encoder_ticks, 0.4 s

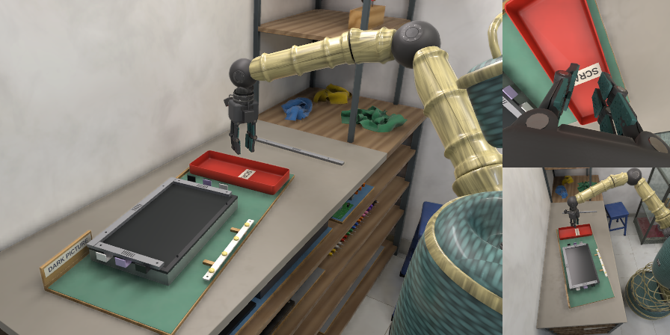R joints 135 33 27 79 -44 -71 47, 858 -382 114, 0 1 -100, -51 -86 -1, 34. Torso joints 434. Camera 29 712 741, 52 -72 -46, -80 -59 1
3589,2422,2357,2945,1543,1242,2582,34,434

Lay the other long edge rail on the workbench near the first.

3580,2333,2366,2944,1603,1266,2763,34,434
